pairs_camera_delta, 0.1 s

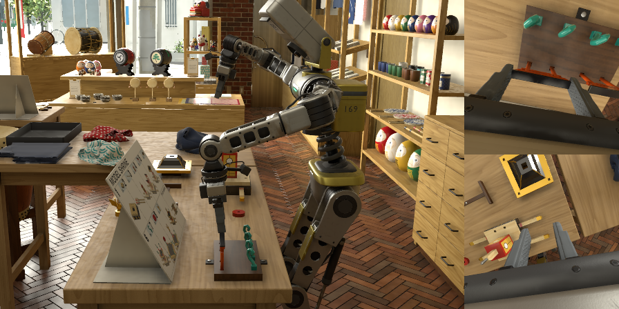R -55 -241 2222, -27 92 27, 14 -24 96, 36. L -30 183 1506, 12 96 25, 3 25 -97, 85. Base. Camera 640, 2 -97 -24

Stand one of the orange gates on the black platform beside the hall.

R: position x=+0 y=+0 z=+0 | L: position x=+0 y=-3 z=-1 rotation rx=+0.1 ry=+0.0 rz=+0.0 grip=-10 | base forward=+0 left=+0 turn_left=+0.0
